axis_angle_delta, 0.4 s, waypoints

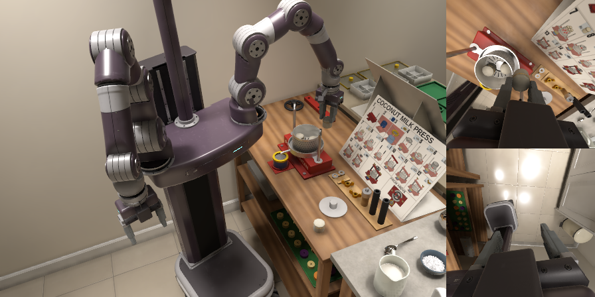R 281 -318 1098, 1 0 -100, -1 -100 0, 78. L 141 516 993, 0 0 -100, 98 20 0, 34. Base. Camera 931 -422 1831, -68 38 -63, 56 82 -11

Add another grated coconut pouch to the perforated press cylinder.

right position: 0.0 -0.1 0.0; rotation: 0.01 -0.59 0.81 0.4
left position: -8.2 -1.8 -2.2; rotation: 0.01 0.01 1.00 17.8; gripper: 3.1
base: 0.0 0.0 0.0
